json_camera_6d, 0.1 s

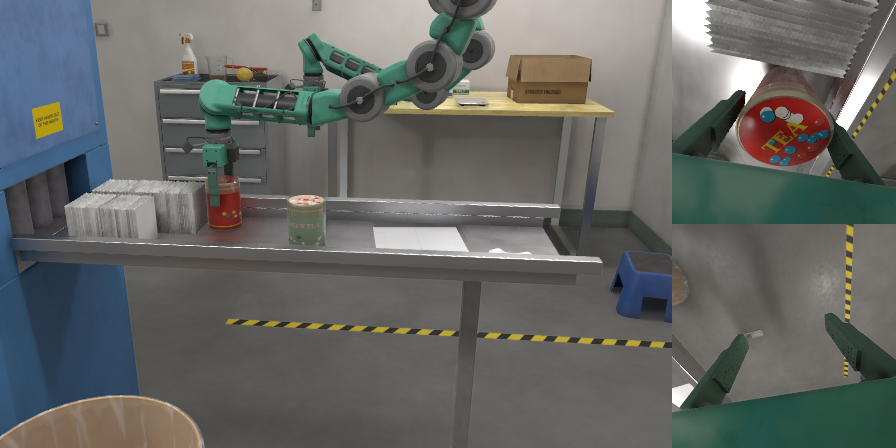R -69 -299 1937, 0 94 33, 11 -33 94, 104. L -289 -72 1565, 0 94 33, 18 -33 93, 98. Base. Camera 1375, 0 -94 -33
{"right": {"position": [-0.069, -0.299, 1.937], "rotation": [-0.994, -0.036, 0.102, 0.108, -0.330, 0.938], "gripper": 0.104}, "left": {"position": [-0.289, -0.072, 1.565], "rotation": [-0.984, -0.060, 0.170, 0.180, -0.327, 0.928], "gripper": 0.098}, "base": [0.000, 0.000, 0.000]}

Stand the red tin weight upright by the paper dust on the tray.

{"right": {"position": [-0.069, -0.299, 1.937], "rotation": [-0.994, -0.036, 0.102, 0.108, -0.330, 0.938], "gripper": 0.104}, "left": {"position": [-0.289, -0.072, 1.565], "rotation": [-0.984, -0.059, 0.170, 0.180, -0.327, 0.928], "gripper": 0.070}, "base": [0.000, 0.000, 0.000]}
